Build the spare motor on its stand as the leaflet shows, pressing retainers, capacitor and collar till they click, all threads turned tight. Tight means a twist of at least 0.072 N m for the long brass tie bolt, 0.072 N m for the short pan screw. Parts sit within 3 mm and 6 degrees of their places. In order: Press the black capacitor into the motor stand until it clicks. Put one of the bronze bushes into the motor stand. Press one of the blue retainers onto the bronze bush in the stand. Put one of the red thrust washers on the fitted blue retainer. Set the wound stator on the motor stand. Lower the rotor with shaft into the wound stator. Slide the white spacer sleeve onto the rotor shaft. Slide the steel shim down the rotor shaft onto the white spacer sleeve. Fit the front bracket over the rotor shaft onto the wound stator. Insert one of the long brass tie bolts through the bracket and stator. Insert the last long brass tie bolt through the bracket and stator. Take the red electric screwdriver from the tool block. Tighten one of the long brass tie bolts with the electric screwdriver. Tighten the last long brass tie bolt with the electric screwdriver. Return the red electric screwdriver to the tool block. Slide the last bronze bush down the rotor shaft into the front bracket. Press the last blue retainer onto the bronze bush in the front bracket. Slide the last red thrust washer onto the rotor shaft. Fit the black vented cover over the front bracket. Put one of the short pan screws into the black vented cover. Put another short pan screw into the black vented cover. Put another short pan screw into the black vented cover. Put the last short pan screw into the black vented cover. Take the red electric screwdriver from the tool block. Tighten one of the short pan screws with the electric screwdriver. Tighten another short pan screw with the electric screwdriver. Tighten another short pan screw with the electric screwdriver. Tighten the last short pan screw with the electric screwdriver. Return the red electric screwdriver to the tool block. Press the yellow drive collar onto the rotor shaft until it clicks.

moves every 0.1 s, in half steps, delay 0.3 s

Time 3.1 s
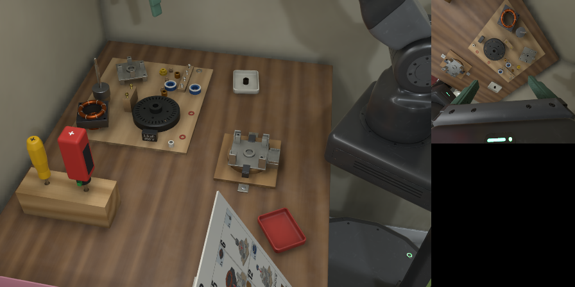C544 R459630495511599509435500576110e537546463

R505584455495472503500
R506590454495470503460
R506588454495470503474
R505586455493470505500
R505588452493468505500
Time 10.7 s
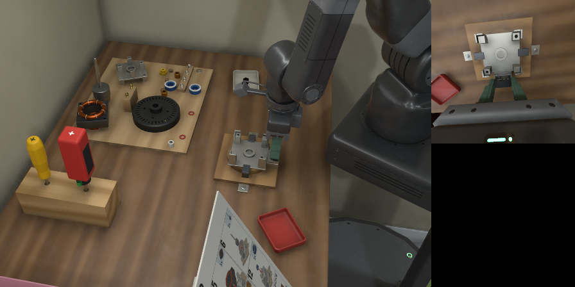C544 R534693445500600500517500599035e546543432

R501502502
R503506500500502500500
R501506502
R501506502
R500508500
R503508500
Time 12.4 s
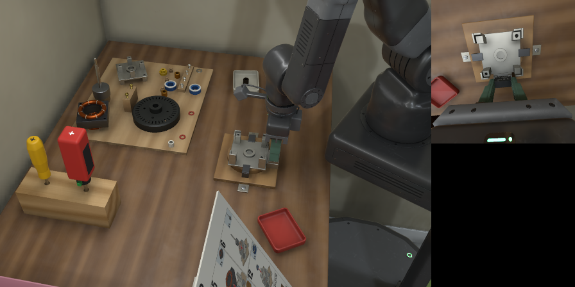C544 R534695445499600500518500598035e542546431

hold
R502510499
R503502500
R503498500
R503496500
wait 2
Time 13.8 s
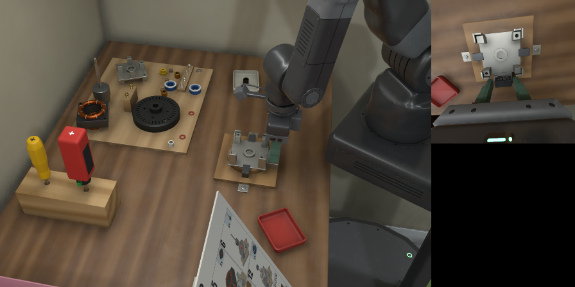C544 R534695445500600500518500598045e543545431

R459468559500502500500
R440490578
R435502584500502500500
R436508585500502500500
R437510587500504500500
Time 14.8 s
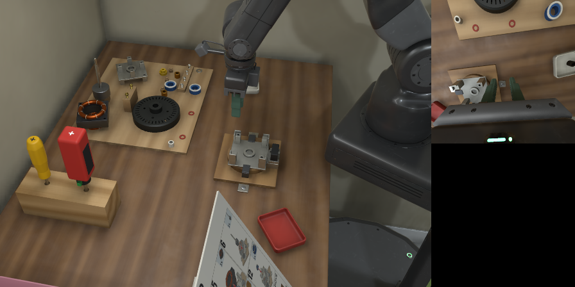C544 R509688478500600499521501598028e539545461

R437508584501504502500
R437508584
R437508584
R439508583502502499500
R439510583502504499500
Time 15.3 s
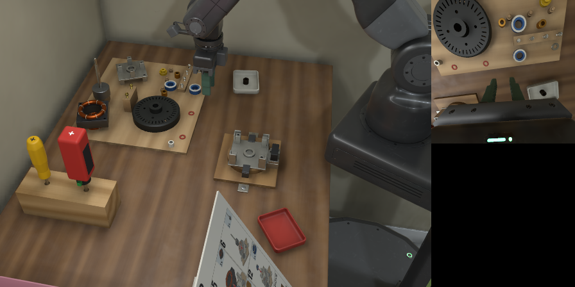C544 R492691501500600499523501597028e531554475

R445512574501504502500
R458514558
R476510535
R490504514
hold
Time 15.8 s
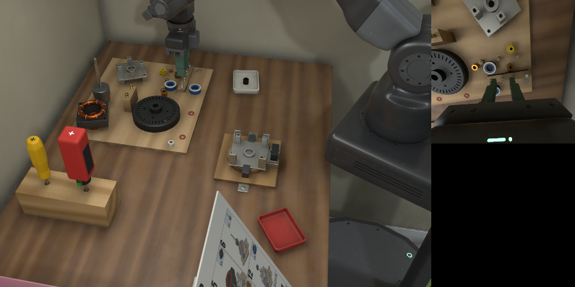C544 R475694523500600500526500597028e523566487

R502498499
hold
hold
hold
R503498498
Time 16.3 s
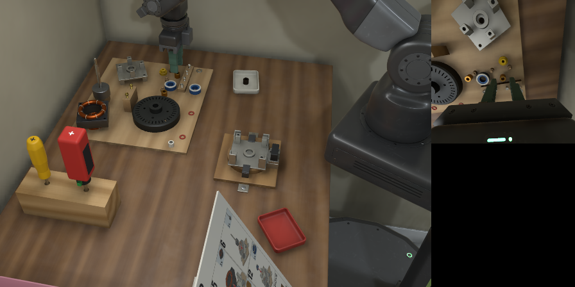C544 R473695526500600500526500597028e522568488

hold
R502498499
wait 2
R502514499
R503530500
R503528500
R502518499
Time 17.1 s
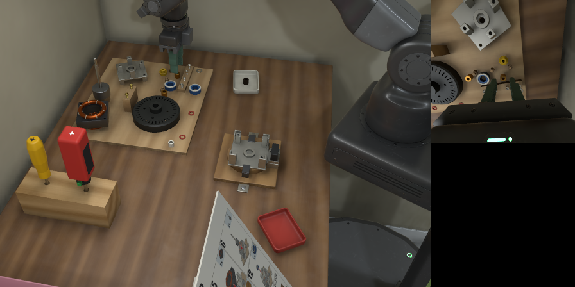C544 R473696526500600500526500597028e522568488

hold
hold
R503498500500500500483
hold
hold
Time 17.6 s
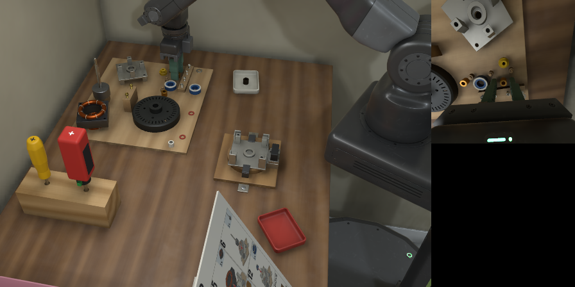C544 R473701526500600500526500597028e520571488

hold
hold
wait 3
R507472493
R513448481
R527446456500498500500
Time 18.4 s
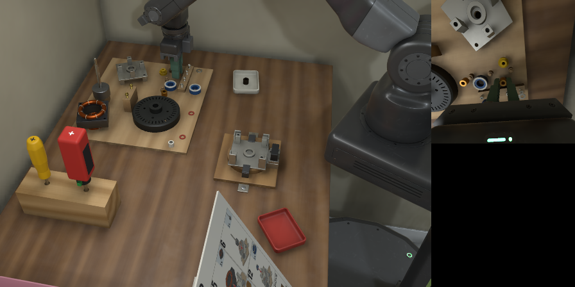C544 R473701526500600500526500597014e520571489

R541462431
R549476418500498500500
R553486416500496500500
R553490416
R553490416
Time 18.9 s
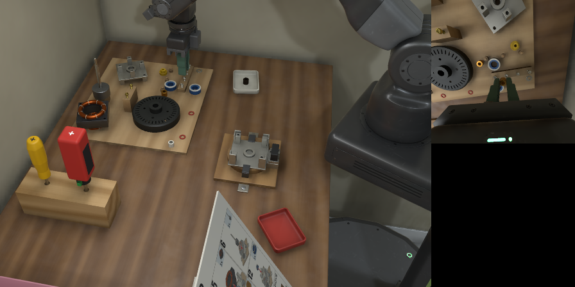C544 R481690512500600500524500597014e528558479

R554492414499498498500
R554492414499496498500
R551490414498496501500
R553490415
R554492414500498500500
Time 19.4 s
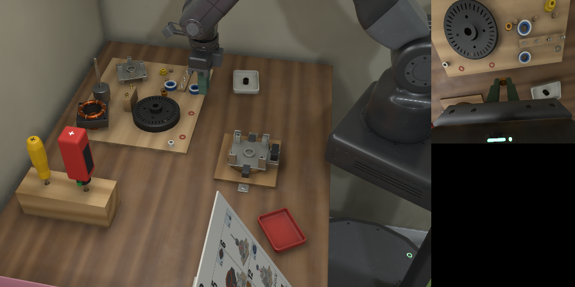C544 R495688488500600500522499598014e535549465

R554492414499496498500
R554490414
R553492416498498501500
R551496417500496500500
R547502425
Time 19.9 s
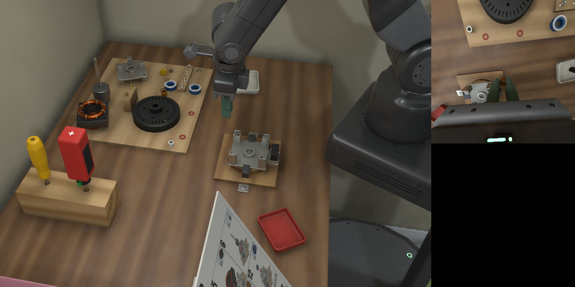C544 R510686465500600500519500598014e543542450

R533512449
R517522476497500500500
R506516491
hold
hold
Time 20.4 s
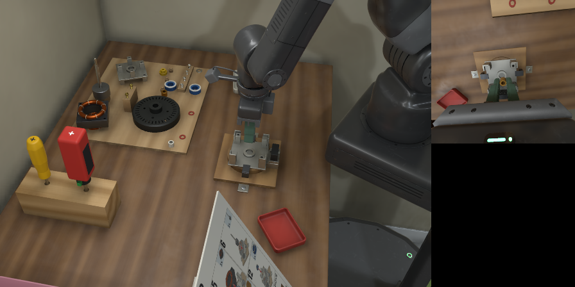C544 R520688448500600500517500598014e546541439

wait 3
R501500502
hold
R501500502
hold
hold
R501510502
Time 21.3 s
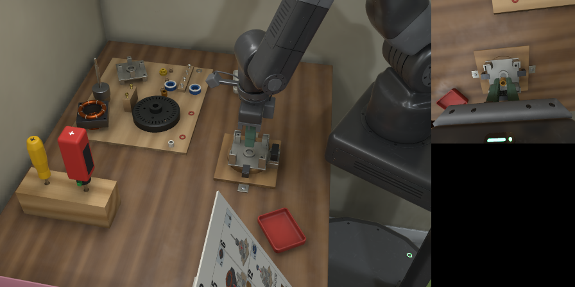C544 R520689448500600500517500598014e545542438

R502522503
R501524502
R501522502
R503516500
R501508502
R501504502
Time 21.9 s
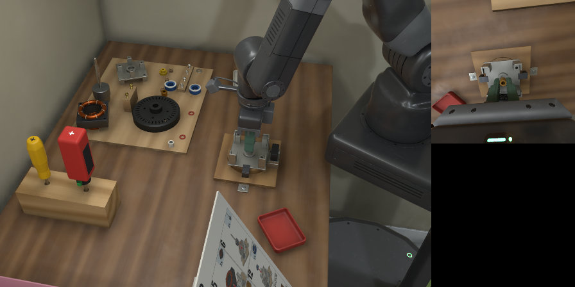C544 R520694448500600500517500598014e540546437

R503506500
hold
hold
hold
R501496502
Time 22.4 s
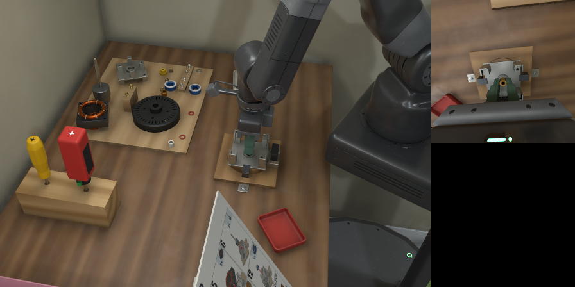C544 R520695448500600500517500598014e539547436

R501490502
hold
hold
hold
R501500502500500493500
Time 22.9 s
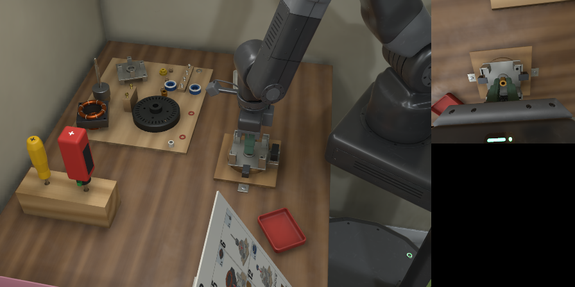C544 R520694448500600500517500598014e540546437

R503500500497500485500
R500502500496500488500
R500504500
R503506500
R503506500
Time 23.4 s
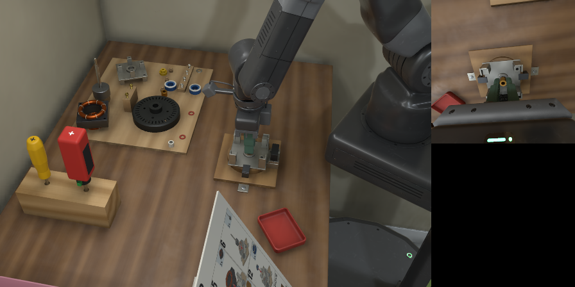C544 R520695448507600498518500598014e538547438

hold
hold
R503496500
R503492500
R501492502
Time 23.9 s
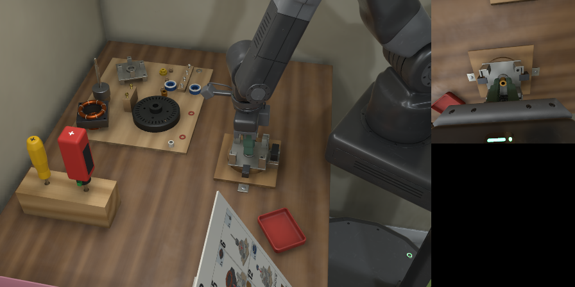C544 R520695448508600498517500598014e537547438

hold
hold
hold
R503500500499500496500
R503502500499500491500
R501504502500500493500
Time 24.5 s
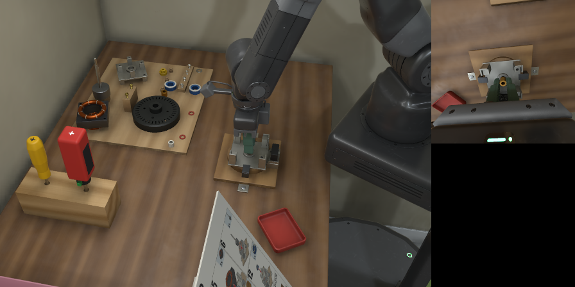C544 R520694448508600498517500598014e538547438

R501504502
R503504500
R503504500
R503504500
hold
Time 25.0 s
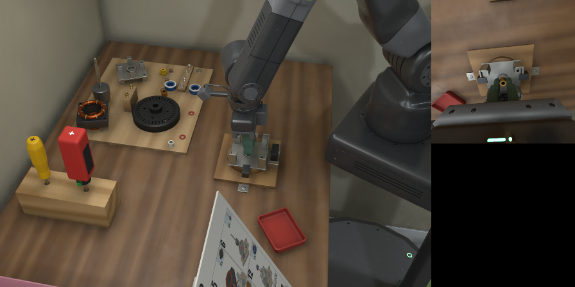C544 R520695448512599498517500598014e537548438

hold
R501502502
R501506502500500500510
R501504502500500500508
hold
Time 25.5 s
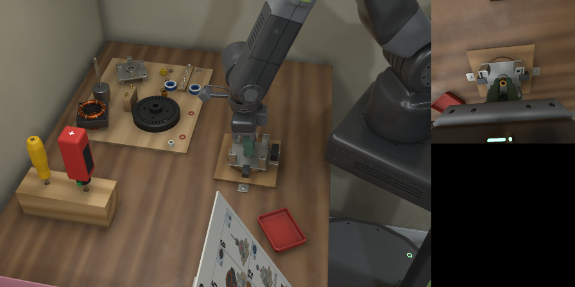C544 R520696448512599498517500598014e536549438

R503502500
hold
hold
R501496502
R501470502
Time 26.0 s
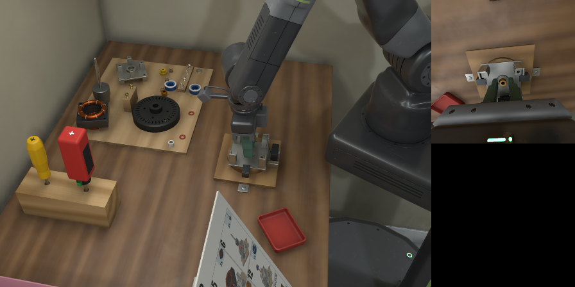C544 R520697448512599498517500598022e535549438

R497442507500500500522
R488434531500500503500
R472444557
R459474576501502504500
R454504587502502506500
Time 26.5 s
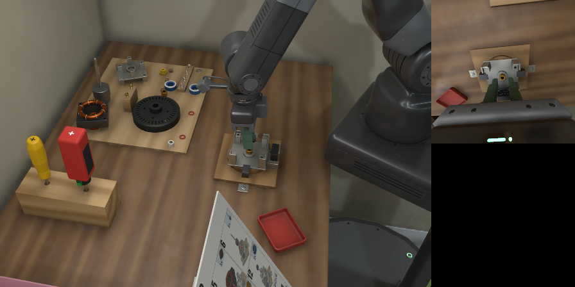C544 R518687451511599498517500598022e544542442

R452516591
R450516592502502506500
R450518592502502506500
R452518591502500506500
R452518591502502506500
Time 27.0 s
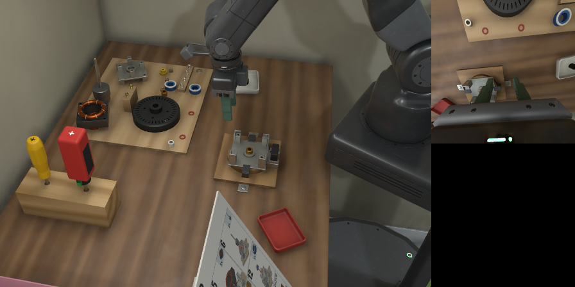C544 R505686474507600498519500598044e539545457

R455516591502502506500
R454516590503502508500
R454518587503502508500
R464520570
R477522546
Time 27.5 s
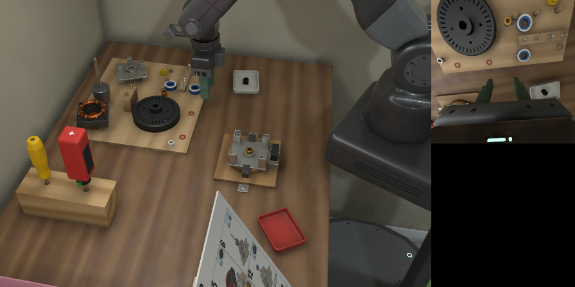C544 R492691499502600499520501598044e531553473

R489514523
hold
hold
hold
hold
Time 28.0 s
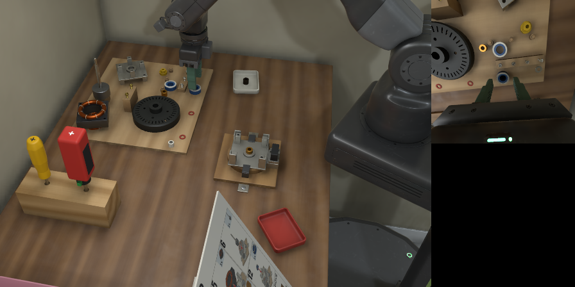C544 R486695510500600500521500598044e527559480

hold
R502498499
hold
R502498499
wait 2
R502516499500510500500
R502532499500518500500
R502532499500512500500
R503522500
